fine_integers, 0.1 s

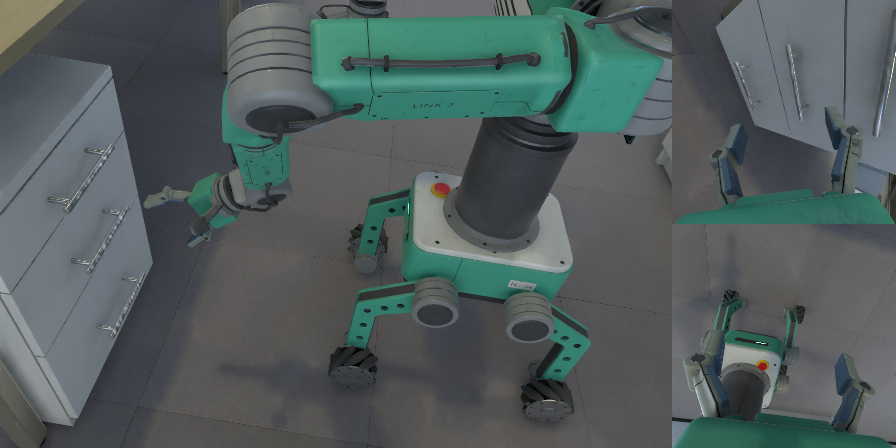R 316 -86 605, 0 0 -100, 0 -100 0, 116. L 596 193 437, 77 0 -64, 64 0 77, 90. Base. Camera 296 821 1136, 1 -70 -71, -99 -13 10
31640,-8569,60520,31403,4,-35,11600,59564,19327,43709,16997,16968,8052,8984,0,0,0

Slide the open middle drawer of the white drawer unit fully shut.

done
